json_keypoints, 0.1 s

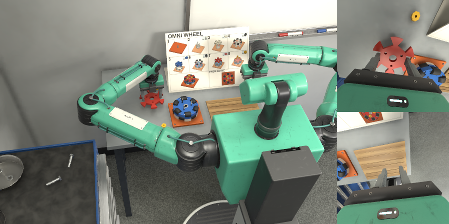R 495 -132 155, 1 0 -100, 0 -100 0, 35. L 570 321 73, 0 0 -100, 4 -100 0, 72. Base. Camera -615 450 1362, 64 -11 -76, -17 -99 1
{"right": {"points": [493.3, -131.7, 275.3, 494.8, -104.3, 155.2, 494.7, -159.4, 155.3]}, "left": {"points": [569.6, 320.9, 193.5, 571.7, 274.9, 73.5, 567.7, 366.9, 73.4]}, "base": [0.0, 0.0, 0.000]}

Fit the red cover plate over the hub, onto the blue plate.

{"right": {"points": [493.7, -132.1, 275.3, 495.1, -104.6, 155.3, 495.1, -159.8, 155.4]}, "left": {"points": [554.8, 289.8, 236.4, 549.9, 250.6, 116.4, 559.5, 328.7, 116.3]}, "base": [-0.2, -0.2, 0.000]}
